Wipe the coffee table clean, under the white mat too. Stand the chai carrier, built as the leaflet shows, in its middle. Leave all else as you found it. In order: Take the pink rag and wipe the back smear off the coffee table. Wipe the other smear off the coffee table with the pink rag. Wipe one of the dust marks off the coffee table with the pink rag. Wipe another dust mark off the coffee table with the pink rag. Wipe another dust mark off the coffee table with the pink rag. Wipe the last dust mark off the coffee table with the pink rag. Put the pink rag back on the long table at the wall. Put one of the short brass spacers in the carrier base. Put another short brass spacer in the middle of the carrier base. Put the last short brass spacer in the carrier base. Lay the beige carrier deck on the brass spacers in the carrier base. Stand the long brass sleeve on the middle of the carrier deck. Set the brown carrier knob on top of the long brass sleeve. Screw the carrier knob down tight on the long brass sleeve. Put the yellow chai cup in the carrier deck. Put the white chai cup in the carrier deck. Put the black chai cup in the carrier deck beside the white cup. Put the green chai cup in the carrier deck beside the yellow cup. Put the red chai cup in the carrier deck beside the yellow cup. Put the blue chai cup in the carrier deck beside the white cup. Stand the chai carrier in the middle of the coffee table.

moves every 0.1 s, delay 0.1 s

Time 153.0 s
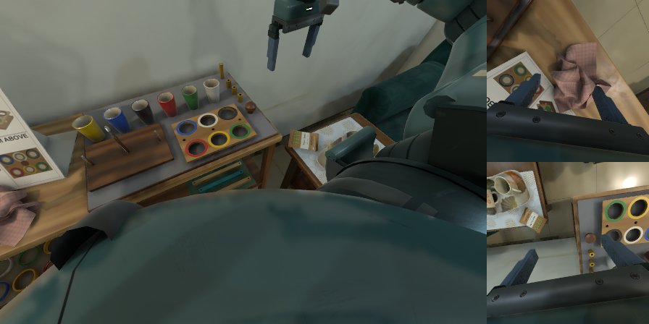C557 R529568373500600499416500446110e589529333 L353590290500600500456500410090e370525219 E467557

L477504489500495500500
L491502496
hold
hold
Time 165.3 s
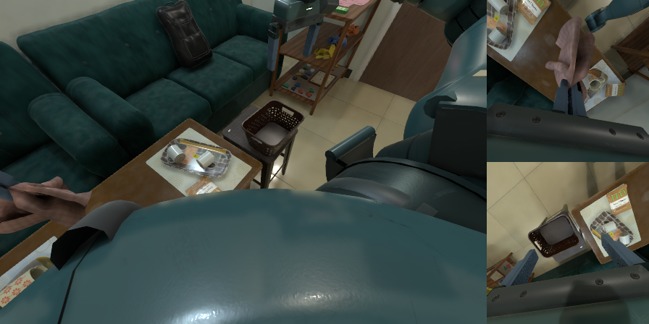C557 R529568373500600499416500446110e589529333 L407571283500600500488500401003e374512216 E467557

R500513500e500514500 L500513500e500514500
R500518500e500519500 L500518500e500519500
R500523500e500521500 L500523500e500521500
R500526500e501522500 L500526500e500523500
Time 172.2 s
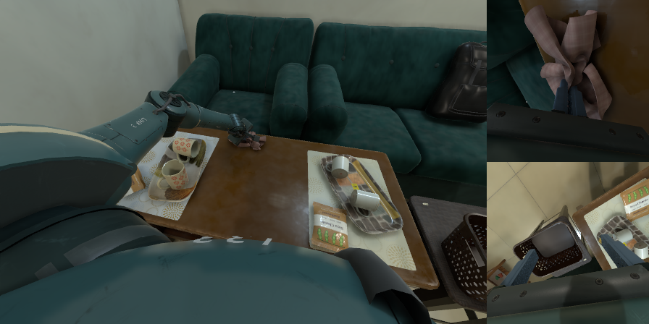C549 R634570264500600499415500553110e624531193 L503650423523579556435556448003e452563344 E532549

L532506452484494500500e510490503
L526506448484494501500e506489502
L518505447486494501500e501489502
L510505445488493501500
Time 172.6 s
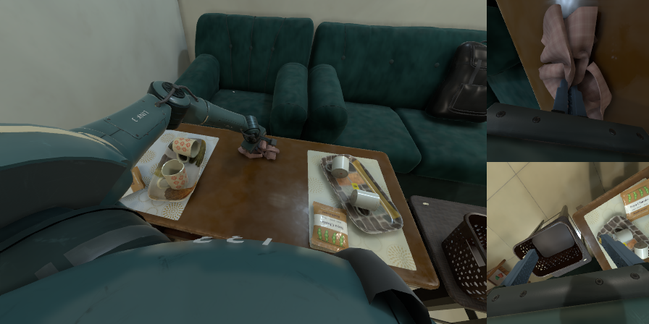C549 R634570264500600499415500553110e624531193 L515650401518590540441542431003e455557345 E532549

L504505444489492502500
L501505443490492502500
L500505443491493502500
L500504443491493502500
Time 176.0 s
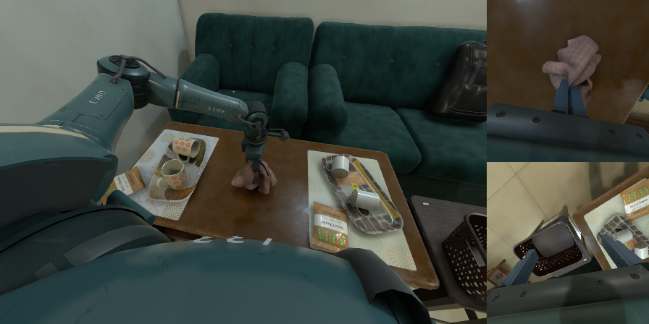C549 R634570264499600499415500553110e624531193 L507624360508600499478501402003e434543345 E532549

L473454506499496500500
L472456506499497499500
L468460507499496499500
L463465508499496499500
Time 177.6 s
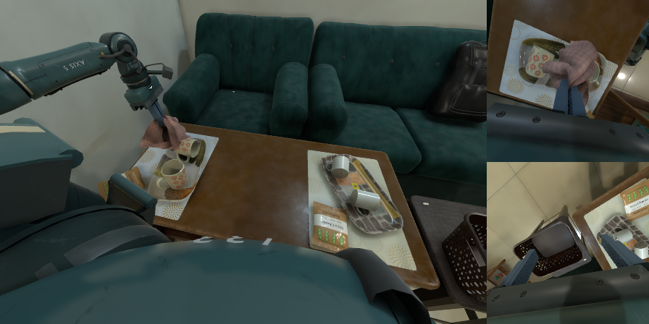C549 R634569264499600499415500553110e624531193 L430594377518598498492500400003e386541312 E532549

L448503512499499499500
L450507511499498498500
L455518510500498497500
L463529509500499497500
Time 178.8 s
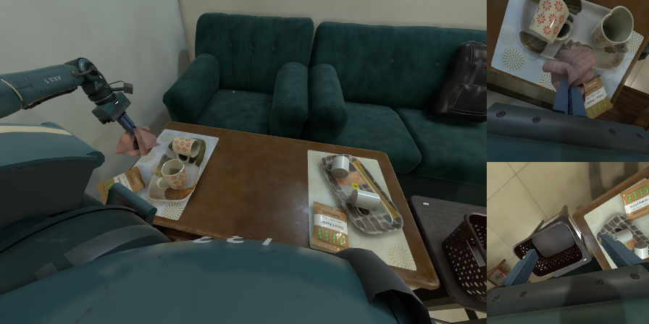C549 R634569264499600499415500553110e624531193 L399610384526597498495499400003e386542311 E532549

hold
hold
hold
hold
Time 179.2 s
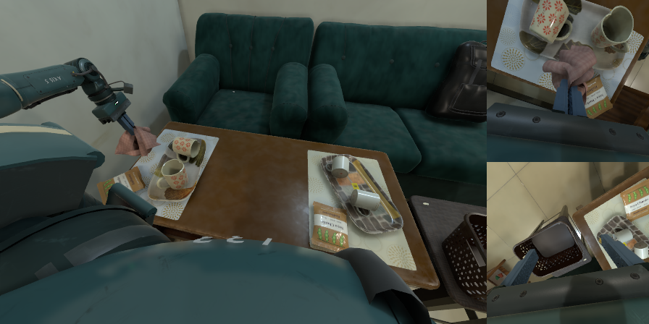C549 R634569264499600499415500553110e624531193 L399610384526597498495499400003e386542311 E532549

hold
hold
hold
hold
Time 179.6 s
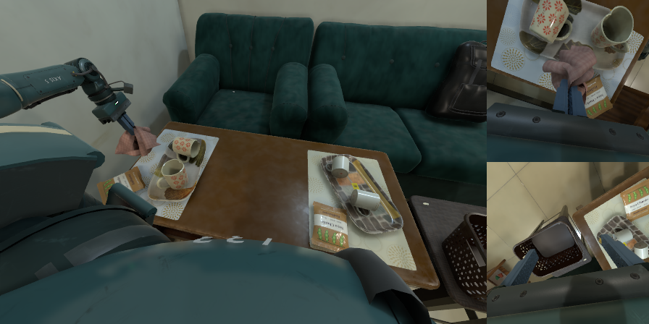C549 R634569264499600499415500553110e624531193 L399610384526597498495499400003e386542311 E532549

L501515500
L503532500
L504544500
L504549499
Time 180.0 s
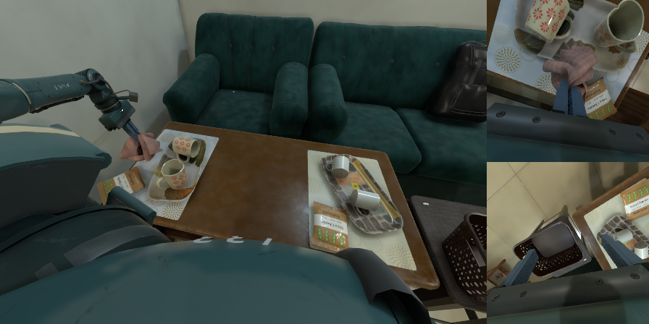C549 R634569264499600499415500553110e624531193 L400619384526597497495499400003e387542313 E532549

L504550499
L504547499
L504538499e516509517
L505529498
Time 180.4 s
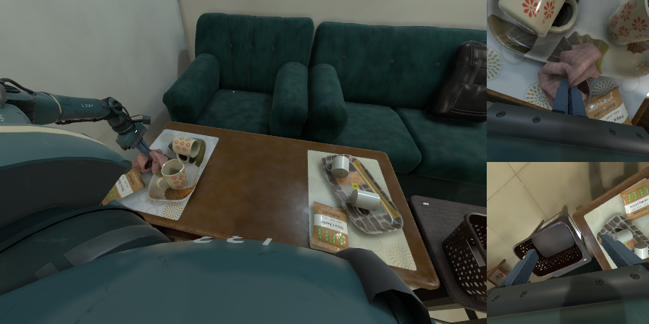C549 R634570264499600499415500553110e624531193 L402642383525597497494499400003e395547323 E532549

L507523499
L509521498
L517516497500500499500
L527510494
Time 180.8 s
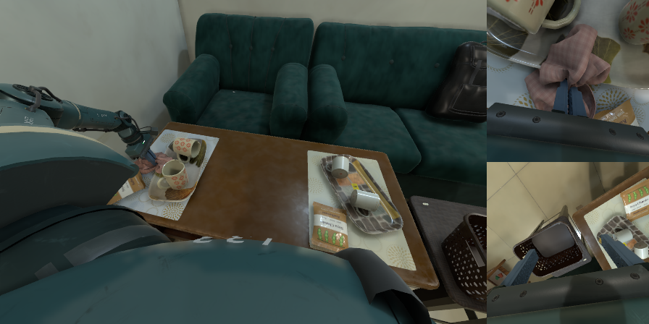C549 R634570264499600499415500553110e624531193 L405651383525597498495499400003e399550326 E532549

L538506491
L545506489
L548506488
L547506488
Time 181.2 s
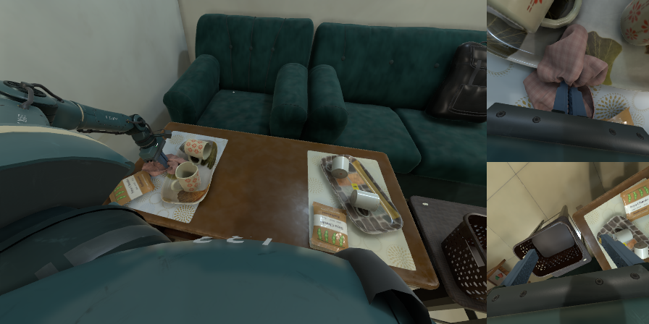C549 R634570264499600499415500553110e624531193 L419651380525597499495500400003e398549325 E532549

L542506489
L535506490
L523506493499500500500
hold
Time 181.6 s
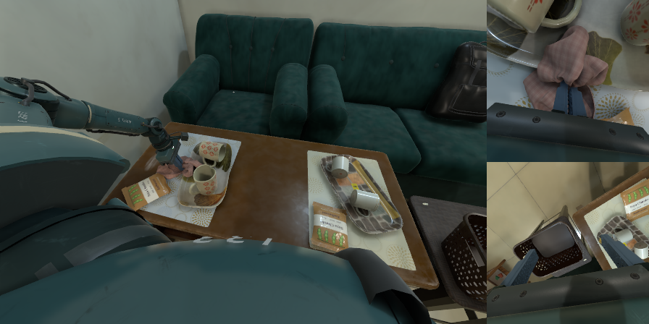C549 R634570264499600499415500553110e624531193 L435651377526597499495500400003e399548326 E532549

hold
L504506497499501499500
hold
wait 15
L517506494
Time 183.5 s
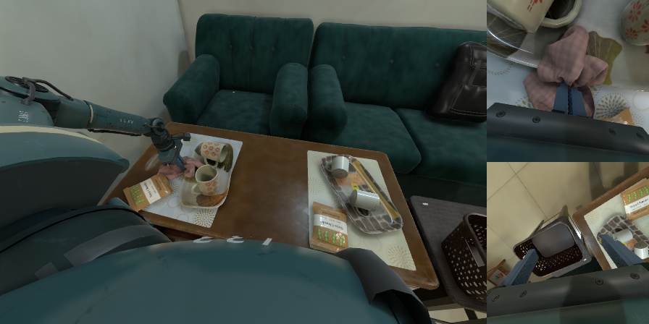C549 R634570264499600499415500553110e624531193 L435651377525597499495500400003e399547327 E532549

L532506491
L541506489
L543506489
L544506488e515505511
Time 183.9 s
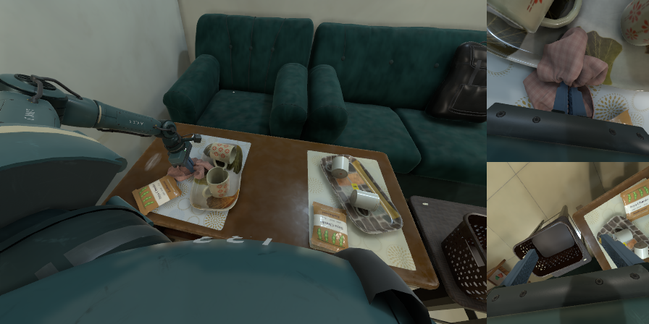C549 R634570264499600499415500553110e624531193 L448651374525597498495500400003e402547329 E532549

L545506488e518506513
L544506488499500500500e519505513
L544506488e523505515
L545506488
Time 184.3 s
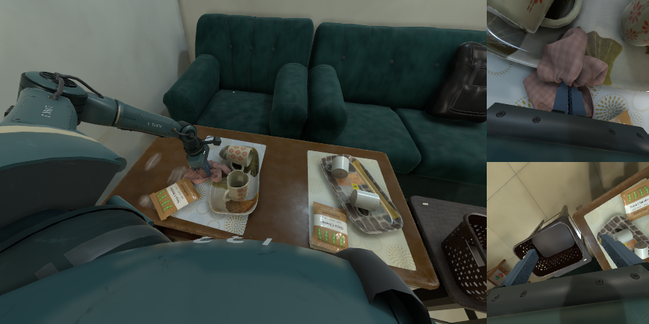C549 R634570264499600499415500553110e624531193 L468651369525597498495499400003e410548335 E532549

L544506488
L544506488
L543506489
L539506490
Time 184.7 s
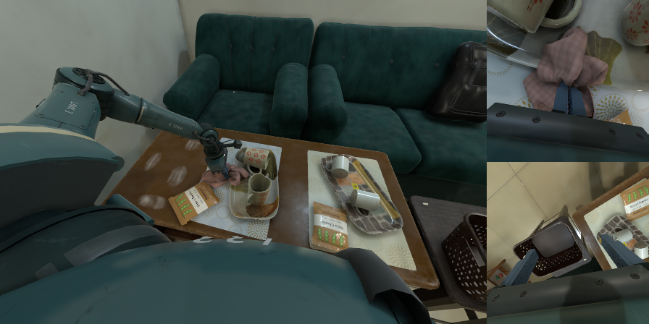C549 R634569264500600499415500553110e624531193 L484651366525597498495499400003e418549339 E532549

L533506491
L520506494
hold
hold
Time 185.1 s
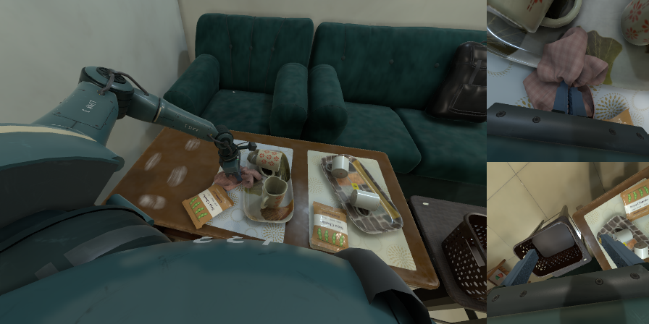C549 R634569264500600499415500553110e624531193 L495651363525597498495499400003e427550343 E532549

hold
hold
L496491500502500502500
L488476502504500504500e483488495
L473471508505499505500
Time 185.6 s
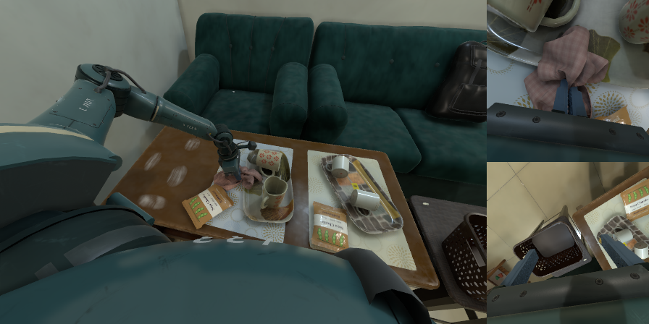C549 R634570264499600499415500553110e624531193 L492646363523597500495502400003e424547341 E532549

L458476512505499506500
L449487513505499506500
L446495515504500506500
L447499519504500505500
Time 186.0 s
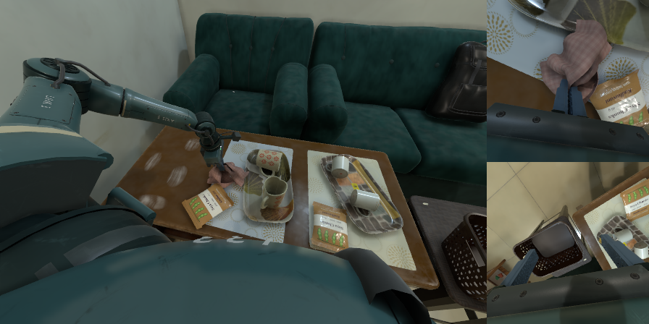C549 R634570264499600499415500553110e624531193 L474640368515599507496508400003e412544336 E532549

L450500524506499504500
L453502530507499504500
L457506534507500504500
L466517534509499504500
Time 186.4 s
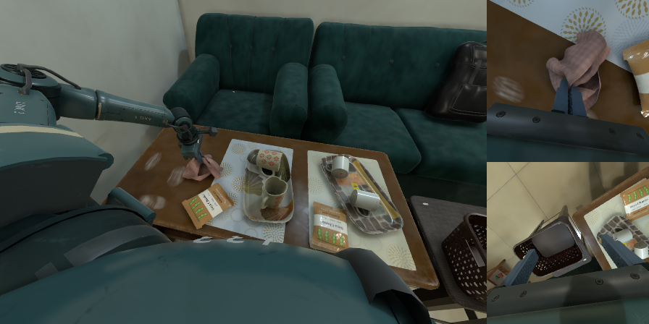C549 R634570264499600499415500553110e624531193 L453640380509598516496516401003e402544329 E532549

L476527534512498504500
L487527539514499504500
L496520545515499504500
L499510550515499504500
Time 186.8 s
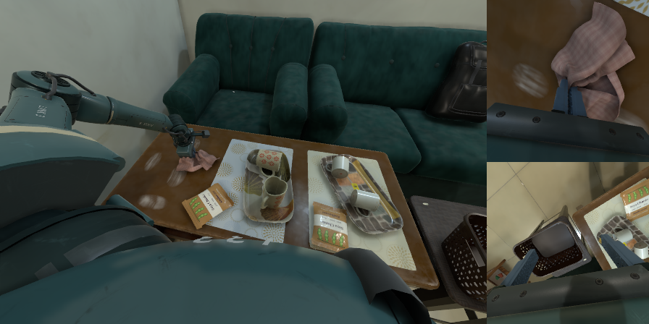C549 R634570264499600499415500553110e624531193 L443650396503594533495533406003e406548332 E532549

L499503553515499503500
L498504555515499503500
L496504554515499503500
L489504546513500502500
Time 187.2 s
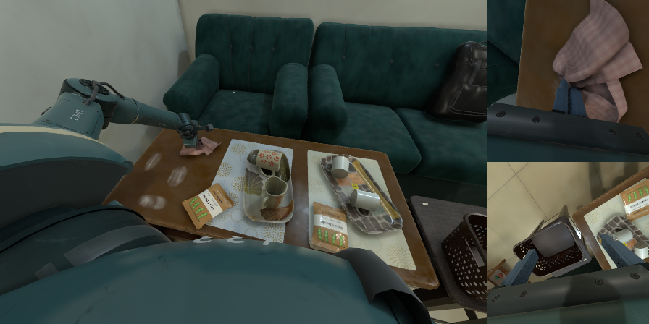C549 R634570264499600499415500553110e624531193 L442650420498585553494553415003e418554338 E532549

L481505532510500501500
L478505503502500500500
L481505474494500500500
L489505454490500499500e467479489
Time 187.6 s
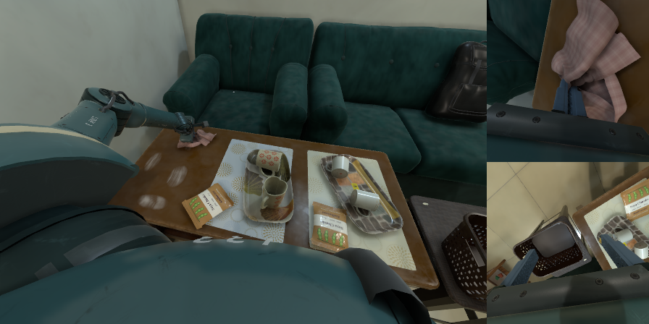C549 R634570264499600499415500553110e624531193 L433649426497580560494559420003e419557338 E532549

L499505446488500499500
L503505442486500499500
L501505442486500498500
L491505446489500499500
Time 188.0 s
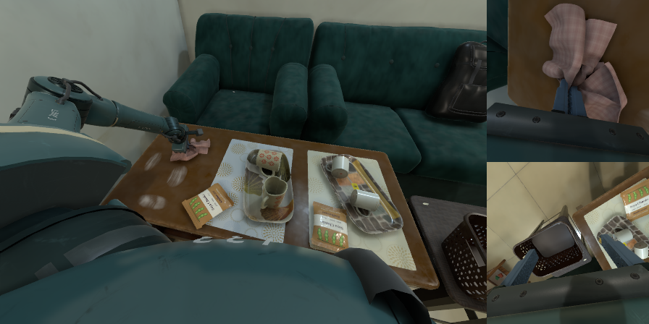C549 R634570264499600499415500553110e624531193 L433650405498588547494547412003e409551333 E532549

L480504449491500500500
L474504451491500500500
L471504453492500500500
L470504454492500500500
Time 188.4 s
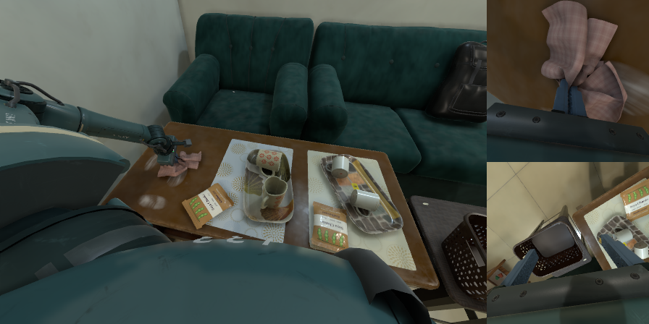C549 R634570264499600499415500553110e624531193 L424650385498593536494536407003e395547323 E532549

L470504454492500501500
L469504453493499501500
L469504453493499501500
L469504453492500500500
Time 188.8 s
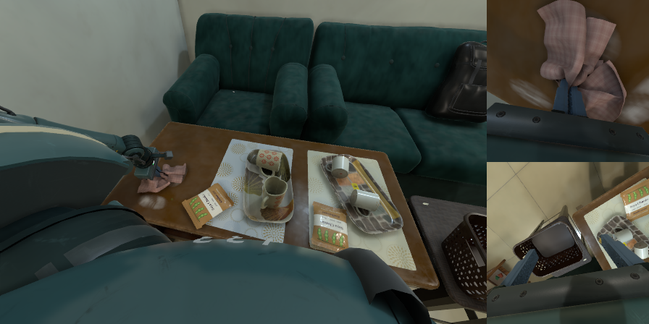C549 R634570264499600499415500553110e624531193 L410651366497596528495527404003e385543310 E532549

L471504453492500500500
L479504453493500501500
L493504455493500501500e492494480
L516504461494499501500e497500491
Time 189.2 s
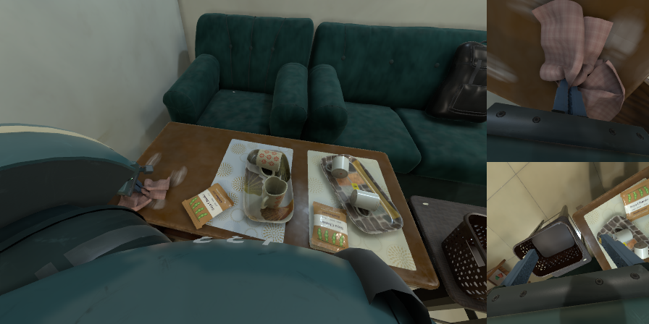C549 R634570264499600499415500553110e624531193 L400651347496598519494519402003e379538298 E532549

L537504470496499500500e503502507
L547504473496500500500
L549504474
L549503476497500499500
